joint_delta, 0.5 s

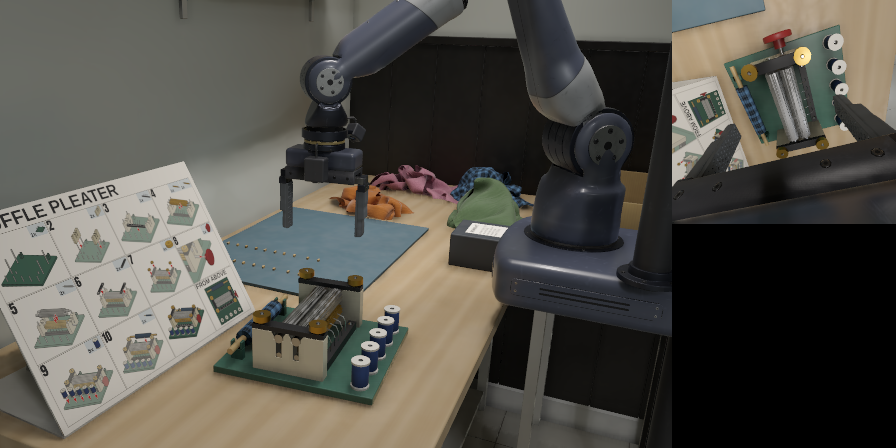R joints -36 35 90 1 54 120, 418 267 205, 0 1 -100, -99 -10 0, 110. Torso joints 578. Base. Camera 5 1119 510, 40 -87 -31, -91 -42 2

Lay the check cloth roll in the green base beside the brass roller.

done
